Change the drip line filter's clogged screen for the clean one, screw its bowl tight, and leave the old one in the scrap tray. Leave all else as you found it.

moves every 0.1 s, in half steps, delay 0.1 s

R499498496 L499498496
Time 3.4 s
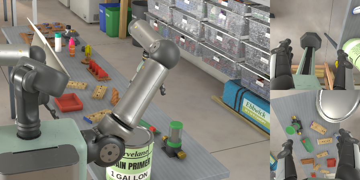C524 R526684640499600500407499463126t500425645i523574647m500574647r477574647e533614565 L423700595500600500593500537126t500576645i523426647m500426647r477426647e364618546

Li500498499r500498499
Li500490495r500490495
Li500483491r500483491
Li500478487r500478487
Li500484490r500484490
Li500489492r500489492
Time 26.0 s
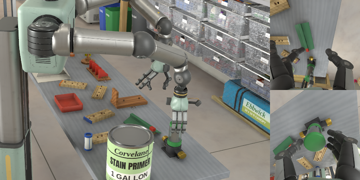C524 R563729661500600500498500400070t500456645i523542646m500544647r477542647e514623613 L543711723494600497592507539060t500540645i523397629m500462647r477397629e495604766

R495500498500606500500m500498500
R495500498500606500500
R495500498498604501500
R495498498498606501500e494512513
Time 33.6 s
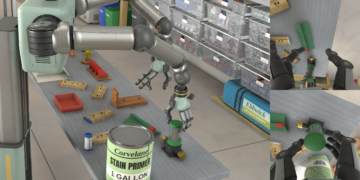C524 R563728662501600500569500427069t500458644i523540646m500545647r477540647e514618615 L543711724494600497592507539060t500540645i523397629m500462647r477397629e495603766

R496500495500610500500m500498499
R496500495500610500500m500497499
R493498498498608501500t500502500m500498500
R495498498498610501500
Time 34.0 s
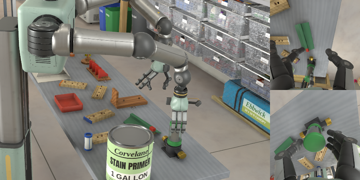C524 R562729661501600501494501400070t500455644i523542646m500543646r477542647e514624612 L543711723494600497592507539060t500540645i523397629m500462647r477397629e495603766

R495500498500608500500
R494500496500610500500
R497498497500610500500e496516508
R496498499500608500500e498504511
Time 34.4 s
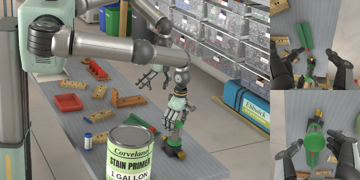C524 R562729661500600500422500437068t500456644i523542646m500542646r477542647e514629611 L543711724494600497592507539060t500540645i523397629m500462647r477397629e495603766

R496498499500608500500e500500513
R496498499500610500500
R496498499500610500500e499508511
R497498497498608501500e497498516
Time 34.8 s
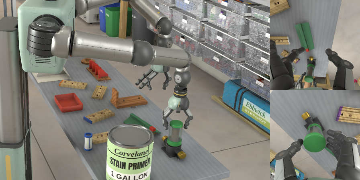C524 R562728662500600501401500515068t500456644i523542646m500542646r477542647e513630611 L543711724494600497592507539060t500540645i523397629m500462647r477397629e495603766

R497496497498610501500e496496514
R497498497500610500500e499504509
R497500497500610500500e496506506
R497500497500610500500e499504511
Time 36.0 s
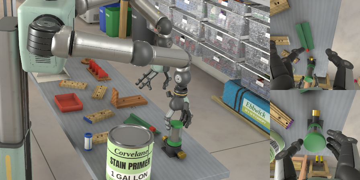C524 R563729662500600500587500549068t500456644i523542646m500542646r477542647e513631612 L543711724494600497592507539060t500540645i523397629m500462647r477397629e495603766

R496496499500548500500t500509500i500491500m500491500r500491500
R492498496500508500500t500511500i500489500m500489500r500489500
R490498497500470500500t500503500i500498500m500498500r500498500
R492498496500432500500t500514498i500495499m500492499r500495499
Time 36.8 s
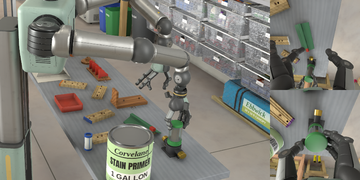C524 R562729661500600500571500570053t500467644i523531646m500538647r477530646e514627611 L543711724494600497592507539060t500540645i523397629m500462647r477397629e495603766

R499496498500388500500
R497496499502390499500
R497496499502390499500r500486497
R497496499500390500500e498496518
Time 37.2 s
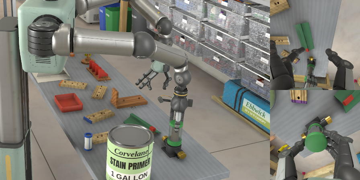C524 R563729661500600500496500600052t500467644i523530646m500538647r477529646e514622613 L543711724494600497592507539060t500540645i523397629m500462647r477397629e495603766

R497496499500388500500e496510512
R496496499502390499500e499508504
R496496499502390499500e498504505
R496496499500390500500e496506512
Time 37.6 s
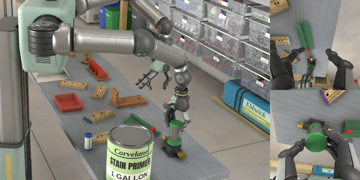C524 R563729661500600500424500565052t500467644i523530646m500537647r477529646e514621614 L543711724494600497592507539060t500540645i523397629m500462647r477397629e495603766

R495496498500390500500e500506513
R495496498500390500500e496506508
R495496498500390500500e496506508
R495496498500390500500e497504510 L497498497
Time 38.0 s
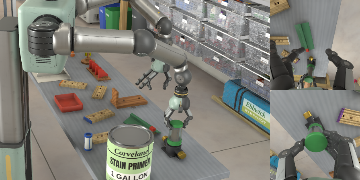C524 R563729662500600500401500487052t500467644i523530646m500537647r477529646e514621615 L543711724494600497592507539060t500540645i523397629m500462647r477397629e495603766

R495494498503388501500e498504507
R495494498503388501500e498500507
R494494496500390500500e496500508
R494492496499390498500e497504503
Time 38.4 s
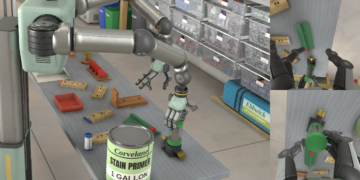C524 R563729662500600501444500417052t500467644i523530646m500537647r477529646e514620615 L543711724494600497592507539060t500540645i523397629m500462647r477397629e495603766

R494492496500390500500e498502507
R494492496502390499500e501498502
R496490495502390499500e500490506
R496490495500388500500
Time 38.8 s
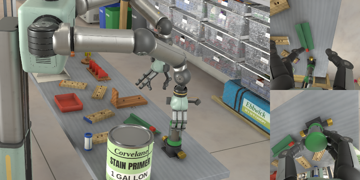C524 R562728662500600500522500403052t500467644i523530646m500537647r477529646e514620614 L543711724494600497592507539060t500540645i523397629m500462647r477397629e495604766

R497490497500394500500
R497490497502420499500
R497490497502450499500
R499490496502476499500
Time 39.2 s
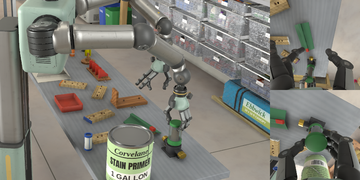C524 R562728662500600500582500443053t500467644i523530646m500537647r477529646e513615616 L543711724494600497592507539060t500540645i523397629m500462647r477397629e495604766

hold
R497490499500500500500
hold
hold
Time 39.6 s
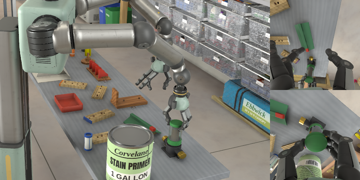C524 R562728662500600500588500453053t500467644i523530646m500537647r477528646e513614616 L543711723494600497592507539060t500540645i523397629m500462647r477397629e495604766

R495498498
hold
hold
hold
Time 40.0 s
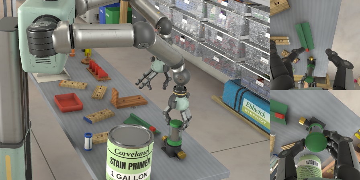C524 R562728662500600500588500453052t500467644i523530646m500537647r477529646e513614616 L543711724494600497592507539060t500540645i523397629m500462647r477397629e495603766

R497498497500500500500
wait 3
Rt500531489i500484496m500476495
R497494499t500515496i500492498m500487498r500494498
R497492499t500499500i500500501m500500501r500500501
Ri500501500m500501500r500501500
R497494499500502500500
R497498499500504500500t500501500i500501500m500501500r500501500
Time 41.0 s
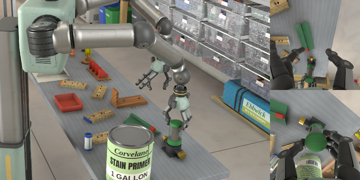C524 R562728662500600500588500453056t500465644i523531647m500539647r477530647e513614616 L543711723494600497592507539060t500540645i523397629m500462647r477397629e495604766

R497498499500508500500t500499500i500501500m500501500r500501500
R501498496500516500500t500495500i500506500m500505500r500506500
R502498493500530500500t500491500i500510500m500507500r500512500
R500498494500562500500t500491500i500509500m500505500
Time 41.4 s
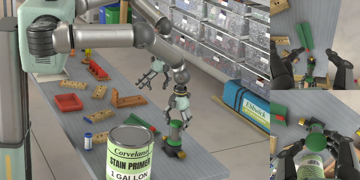C524 R562728662500600500585500447060t500463645i523533647m500541647r477532647e513615617 L543711724494600497592507539060t500540645i523397629m500462647r477397629e495604766

R499500496500592500500r500507500
R496500495500606500500t500498500i500502500m500499499r500502500
R494498496500610500500m500498499
R492498496500608500500t500501500m500497499
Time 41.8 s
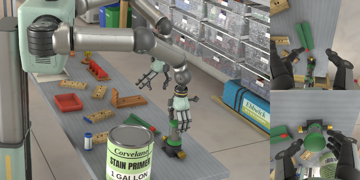C524 R563728661500600500538500407072t500456645i523541647m500545647r477542647e514619614 L543711724494600497592507539060t500540645i523397629m500462647r477397629e495604766

R494498496500610500500m500497500
R495500498498610501500
R495498498498610501500
R496498499500610500500
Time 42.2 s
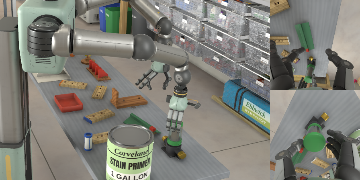C524 R562728661500600500458500409068t500456645i523541647m500542646r477542647e514625612 L543711723494600497592507539060t500540645i523397629m500462647r477397629e495604766

R497498497500608500500
R495498498500608500500e498512507
R495498498498608501500e496502514
R496498499498610501500e497500516
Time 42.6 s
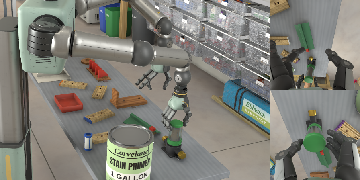C524 R562728661500600501405500470068t500456645i523541647m500541647r477542647e514630611 L543711724494600497592507539060t500540645i523397629m500462647r477397629e495604766

R496498499500610500500e499502509
R497496499499608498500e498502507
R497496497500610500500e499504509
R497498497500610500500e500504513
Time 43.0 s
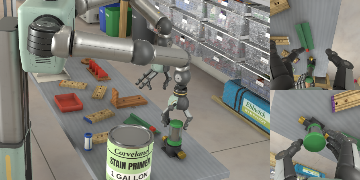C524 R562728662500600500413500550068t500456645i523541647m500541647r477542647e514629611 L543711724494600497592507539060t500540645i523397629m500462647r477397629e495603766

R497498497498610501500e496502514
R497498499500610500500e500504513
R497498499500610500500e496504508
R497498497500610500500e499502509
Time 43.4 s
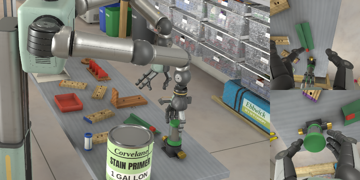C524 R562728662500600500478500597068t500456645i523541647m500541647r477542647e514629612 L543711724494600497592507539060t500540645i523397629m500462647r477397629e495604766

R496498495500610500500e498502507
R498498494498610501500e496504512
R496498495498610501500e495504510
R495498498500610500500e500502506
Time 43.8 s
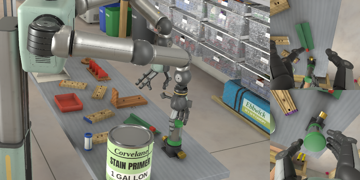C524 R563728662500600500557500582068t500456645i523541647m500541647r477542647e513629612 L543711723494600497592506539060t500540645i523397629m500462647r477397629e495603766

R497496497499604498500t500502500i500498500m500498500r500498500
R497498497500580500500t500505500i500495500m500495500r500495500e499506509
R496498495500548500500t500509500i500491500m500491500r500491500
R494498496500508500500t500511500i500489500m500489500r500489500
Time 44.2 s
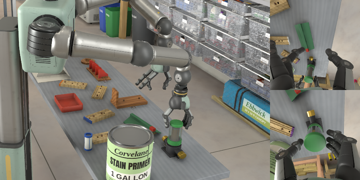C524 R563728662500600500597500523065t500457645i523540647m500540647r477540647e513630612 L543711724494600497592507539060t500540645i523397629m500462647r477397629e495604766

R490498497500472500500t500503500i500498500m500498500r500498500
R492498496500434500500t500512498i500496499m500493499r500496499
R494498496502404499500t500524494i500491498m500485497r500491498
R495498498502392499500t500532489i500485496m500478495r500485496
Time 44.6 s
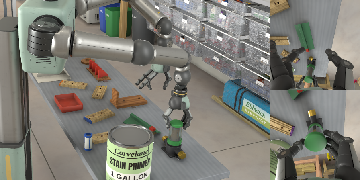C524 R562728661500600500592500539057t500464645i523533647m500538647r477533647e514629611 L543711724494600497592507539060t500540645i523397629m500462647r477397629e495604766

R497496497500388500500m500477495e497474516
R497496499500388500500t500532488i500482495m500471493r500484496
R497496499500390500500i500482496
R497496499500390500500
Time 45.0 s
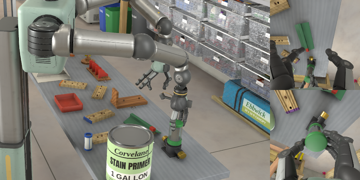C524 R562728661500600500533500594053t500467644i523530646m500538647r477529646e514623612 L543711723494600497592507539060t500540645i523397629m500462647r477397629e495603766

R497496499500390500500
R496496499500390500500e496500512
R496496499500388500500e496512508
R495496498501388502500e497508510
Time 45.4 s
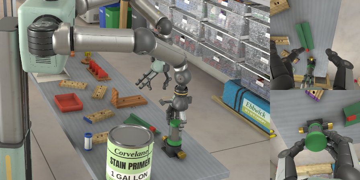C524 R563728661501600500453500588053t500467644i523530646m500537647r477528646e514619614 L543711724494600497592507539060t500540645i523397629m500462647r477397629e495604766

R495496498500390500500e497504510
R495496498502390499500e498504505
R495496498502390499500e499506504
R495496498500390500500e495508510
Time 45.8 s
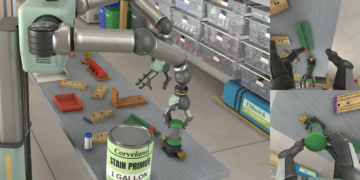C524 R563728662500600500403500524053t500466644i523529646m500537647r477528646e514620614 L543711724494600497592507539060t500540645i523397629m500462647r477397629e495603766

R495496498500390500500e498506511
R495494498500390500500e499502511
R497494497500390500500e497506510
R497494497502390499500e499504504
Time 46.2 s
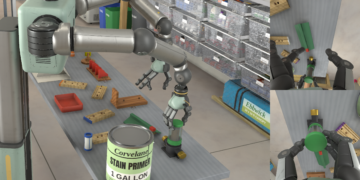C524 R563728662500600500417500444053t500466644i523529646m500537647r477528646e514620615 L543711724494600497592507539060t500540645i523397629m500462647r477397629e495604766

R497492497502390499500e499500504
R497492497500390500500e497502510
R497492497500390500500e496502508
R497492497502388499500e498500501
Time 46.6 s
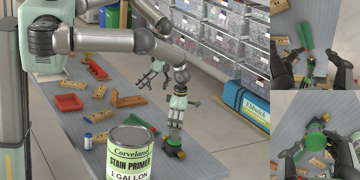C524 R562728662500600500485500401053t500466644i523529646m500537647r477528646e514619615 L543711723494600498592507539060t500540645i523397629m500462647r477397629e495604766

R497490497502388499500e500488506
R497490497502390499500
R497490497500394500500
R492498496500418500500
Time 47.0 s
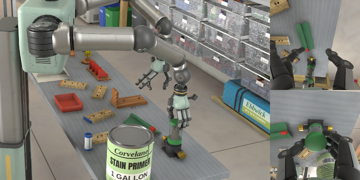C524 R562726662500600500563500422053t500466644i523529646m500537647r477528646e514616615 L543711723494600497592507539060t500540645i523397629m500462647r477397629e495603766

R495498498500450500500
R497498497500476500500
hold
hold
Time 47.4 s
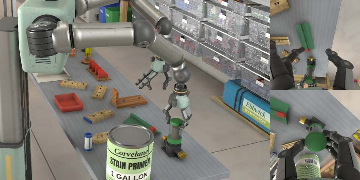C524 R562726662500600500590500456053t500466644i523529646m500537647r477528646e513612617 L543711724494600497592507539060t500540645i523397629m500462647r477397629e495604766

hold
hold
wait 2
R494496496
hold
